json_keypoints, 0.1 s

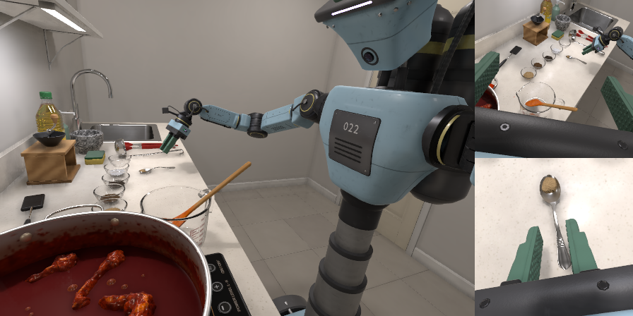R 493 -546 88, 56 15 -81, 27 -96 1, 26. L 361 142 525, 48 -82 -29, -87 -49 -6, 110. Camera 579 435 395, -37 -87 -32, -93 36 9
{"right": {"points": [425.8, -564.1, 186.0, 487.1, -523.7, 88.3, 499.4, -568.5, 88.5]}, "left": {"points": [302.9, 241.3, 560.1, 304.4, 110.5, 521.1, 417.5, 174.1, 528.8]}}

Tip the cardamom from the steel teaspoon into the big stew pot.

{"right": {"points": [428.7, -561.7, 148.0, 490.4, -521.8, 50.3, 502.3, -566.7, 50.5]}, "left": {"points": [303.0, 241.2, 560.1, 304.5, 110.5, 521.1, 417.6, 174.1, 528.9]}}
